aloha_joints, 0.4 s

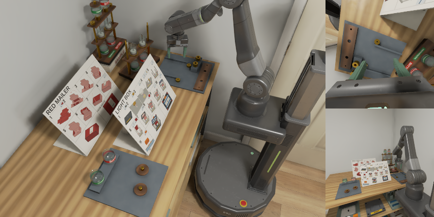R joints 11 34 89 0 56 54, 513 -156 171, 0 0 -100, 91 41 1, 75. Torso joints 534. Base. Camera 162 1042 1165, 22 -61 -76, -94 -34 0
[0.198, 0.601, 1.560, 0.005, 0.976, 0.949, 0.68, 0.534, 0.000, 0.000, 0.000]

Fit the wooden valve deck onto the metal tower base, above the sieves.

[0.276, 0.587, 1.847, 0.005, 0.707, 1.189, 0.68, 0.534, 0.000, 0.000, 0.000]
